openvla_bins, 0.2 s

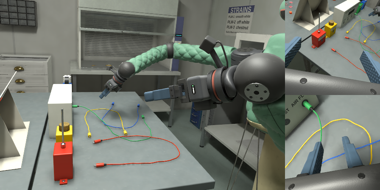R -219 1 1303, -66 64 41, 33 -24 91, 36. L 57 -2 546, -72 13 68, 68 -9 73, 110. Camera 512, 7 -96 -28

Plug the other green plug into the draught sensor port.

152 129 128 124 157 135 83 128 128 128 128 128 128 255
